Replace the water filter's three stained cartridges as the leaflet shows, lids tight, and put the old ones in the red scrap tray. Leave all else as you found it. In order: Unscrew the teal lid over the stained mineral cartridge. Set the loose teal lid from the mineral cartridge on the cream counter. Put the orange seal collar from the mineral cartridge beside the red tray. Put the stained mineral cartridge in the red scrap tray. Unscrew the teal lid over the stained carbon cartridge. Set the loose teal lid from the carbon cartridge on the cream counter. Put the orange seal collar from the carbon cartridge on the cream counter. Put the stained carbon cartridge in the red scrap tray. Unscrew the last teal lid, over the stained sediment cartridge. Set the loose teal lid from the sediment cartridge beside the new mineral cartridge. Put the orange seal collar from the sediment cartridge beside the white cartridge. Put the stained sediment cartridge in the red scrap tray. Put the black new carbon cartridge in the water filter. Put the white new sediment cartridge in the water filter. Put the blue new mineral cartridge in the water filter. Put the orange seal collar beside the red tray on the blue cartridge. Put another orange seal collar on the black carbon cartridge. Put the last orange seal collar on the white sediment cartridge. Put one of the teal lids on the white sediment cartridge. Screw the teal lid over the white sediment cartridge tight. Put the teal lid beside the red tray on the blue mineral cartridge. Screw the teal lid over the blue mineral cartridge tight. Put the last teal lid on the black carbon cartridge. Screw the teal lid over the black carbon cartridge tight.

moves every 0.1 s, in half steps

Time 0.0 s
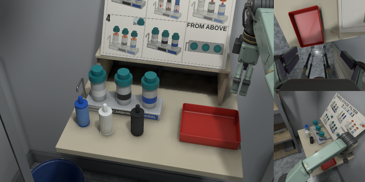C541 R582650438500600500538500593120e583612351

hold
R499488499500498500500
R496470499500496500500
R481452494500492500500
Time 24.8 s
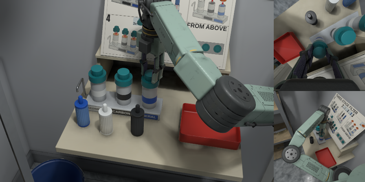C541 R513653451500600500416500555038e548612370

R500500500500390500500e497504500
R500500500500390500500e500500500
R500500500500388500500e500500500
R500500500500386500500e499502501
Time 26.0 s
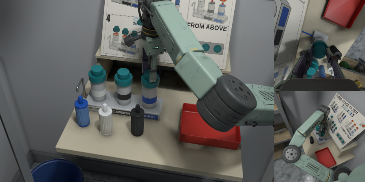C541 R513653451500600500528500404038e548612370

R500498500500388500500e499500501
R500496500500388500500e501498501
R500496500500390500500e500498503
R500496500500396500500e509484502
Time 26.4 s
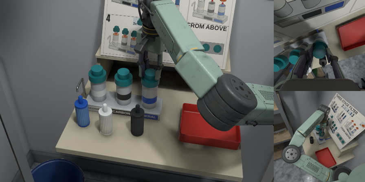C541 R513652451500600500589500454038e548611370

R500498500500404500500e509482502
R500498500500440500500
hold
hold
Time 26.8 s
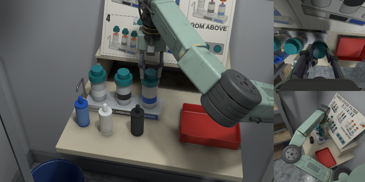C541 R513652451500600500599500489038e550608371

hold
R500492500500500500506
R500486500e499500504
R500478500500506500500e498500506
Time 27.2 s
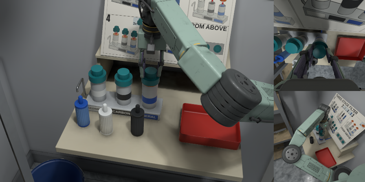C541 R513650451500600500599500488038e550608371

R500470500500516500500e498498506
R500460497500536500500e496500504
R504456490499556501500e492508503
R510472471499572501500
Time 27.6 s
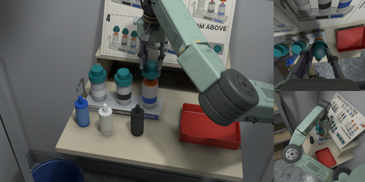C541 R514642450499600500591501458038e549609372

R518496452499584499500
R523524435499594499500e514546445
R524544431499598499500e529542434
R526562432500604500500e543534431
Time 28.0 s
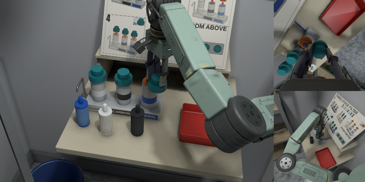C541 R519648436499600500543500410038e552618361

R523572440499604499500e546530436
R519580448499602499500e545530443
R514584457501600499500e541530451
R511590467500594500500e529538461
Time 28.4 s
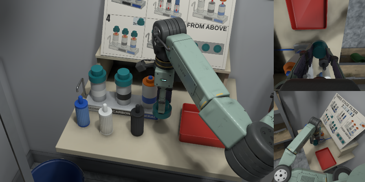C541 R522666426500600500470500405038e561624348

R509592478500586500500e520538472
R506576490500574500500e512526484
R502556494500562500500e504524490
R500528500500536500500
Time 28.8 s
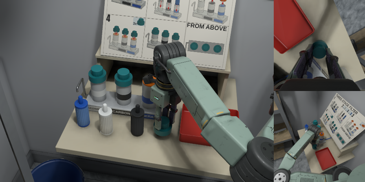C541 R523680424500600500428500430038e564631344

R500510500500512500500
hold
R500498500
hold
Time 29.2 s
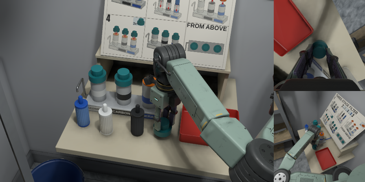C541 R523681424500600500427500432038e564632344

hold
hold
R500512500
R500522500
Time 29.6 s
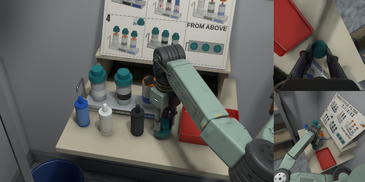C541 R523682424500600500427500432038e564632344

R500524500
R500518500
R500512500
R500506500500500500516
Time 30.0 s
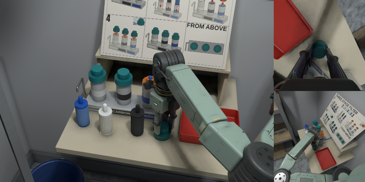C541 R523686424500600500427500432038e563634344

hold
hold
hold
hold
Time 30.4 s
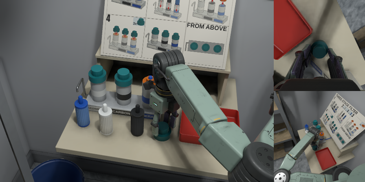C541 R523686424500600500427500432054e563634344

hold
hold
hold
R500490500
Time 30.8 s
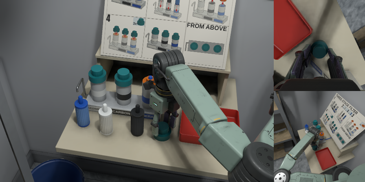C541 R523686424500600500427500432054e563634344

R500478500500504500486
R500460500500522500500
R500446500500542500500
R500436503500560500500e505460510
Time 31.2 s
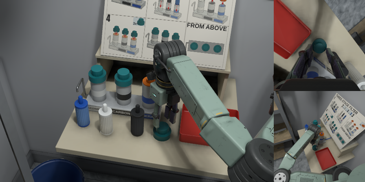C541 R523676424500600500414500448041e563632344

R498432509500572500500e498460514
R495428512500584500500e496456520
R493430517500592500500e487466523
R492434525500598500500e476476530
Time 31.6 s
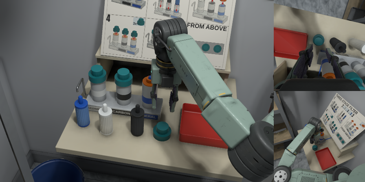C541 R522661427500600500400500509040e563623348

R489438533500602500500e471474536
R484446542499604499500e460480545
R482454548499602499500e458482551
R478464558500600500500e457484555
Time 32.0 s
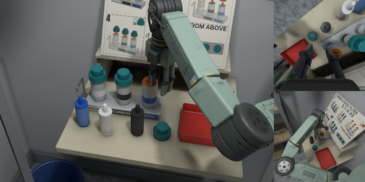C541 R519650436500600500433501575040e555619357

R477470562501598501500e451494558
R477482562500590500500e454498558
R479494557500580500500e469490550
R484502545501570501500e477498538
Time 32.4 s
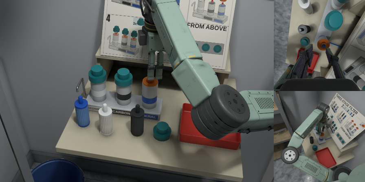C541 R515647447501600500484500599040e546617369

R489506530501558501500
R494506513500536500500
hold
hold
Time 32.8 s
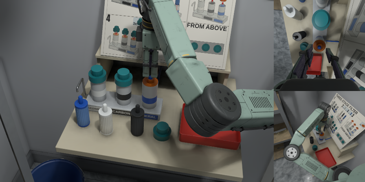C541 R513648451501600500513500599040e543619373

hold
hold
R501510501
R501520501
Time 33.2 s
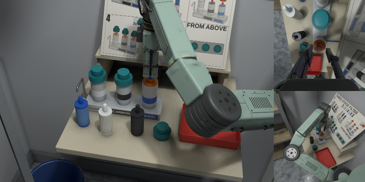C541 R513649451500600500512500599040e543619372

R500526500
R500526500
R500524500
R500522500
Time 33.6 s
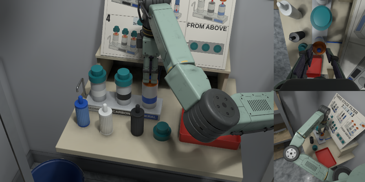C541 R513654451500600500512500599040e542622371

R500516500
R499510499
hold
R500502500
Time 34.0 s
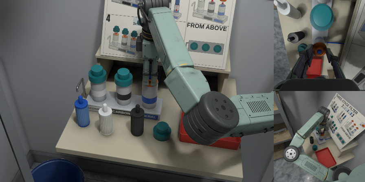C541 R513656451500600500512500599040e542624371

R500500500501500501482
hold
R500500500500500500500
hold
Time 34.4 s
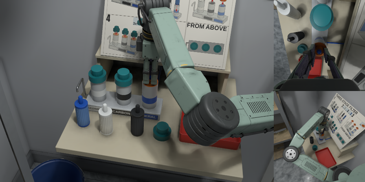C541 R513656451500600500512500599025e542624370

hold
hold
R500500500500500500497
hold
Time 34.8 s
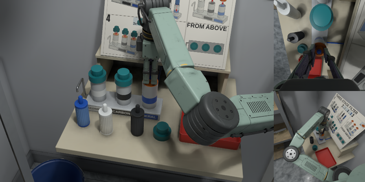C541 R513656451500600500512500599025e542624371

hold
hold
hold
R500492500
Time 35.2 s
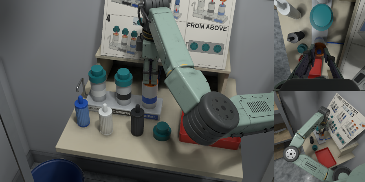C541 R513656451500600500512500599025e542624371

R500484500
R500472500
R501466499
R508462488500502500500
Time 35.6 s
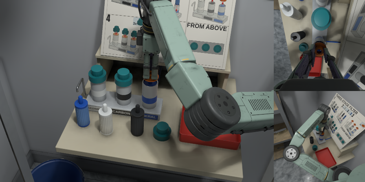C541 R513650451500600500512500599025e543621372

R516466476500504500500e520478483
R531488456500504500500e544470456
R546516439500504500500e555490431
R553538424500504500500e555522420
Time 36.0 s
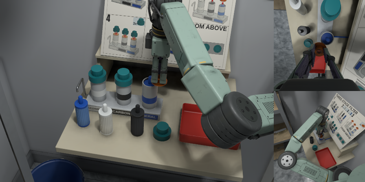C541 R521650441499600500515500599025e550617363

R555548420500506500500e567524415
R555554423499506499500e577514422
R556556424500504497500e576528426
R555558423500504497500e584530430
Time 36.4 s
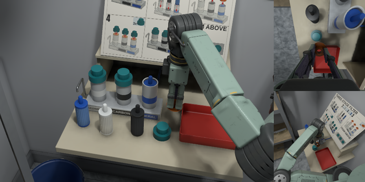C541 R533661424499600501519500598025e566623346

R555560423499506499500e596524433
R555560426499506499500e597528442
R552562426e606522450
R549564429501504499500e608530457
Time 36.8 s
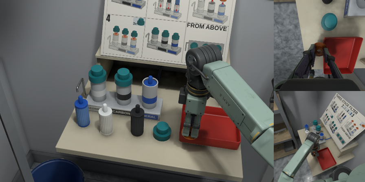C541 R544675408500600500522500598025e587628333

R546560436500504500500e594542466
R530550460499504499500e557540478
R514540481
R504522493499502499500
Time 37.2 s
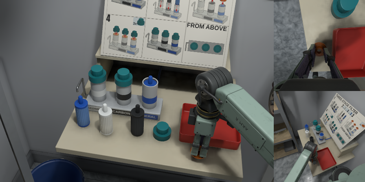C541 R549684401500600500525500597025e601636328

R500508497
R500500500
hold
hold
